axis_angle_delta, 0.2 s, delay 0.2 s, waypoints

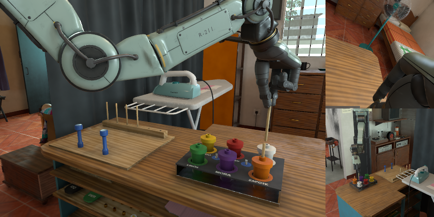R 773 -79 226, 6 1 -100, 100 6 6, 0, tips 20 42 149, 22 64 151, 8 53 81, -14 51 71. Base. Camera 251 -484 349, 42 87 -23, 90 -44 -1

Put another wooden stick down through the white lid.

position: 0.0 0.0 -0.6; rotation: -0.07 -1.00 0.04 0.5; thumb: 0.1 0.6 -0.2; index: 0.0 -0.4 -0.1; middle: 0.0 0.0 -0.1; ring: 0.0 -0.1 -0.1
base: 0.0 0.0 0.0
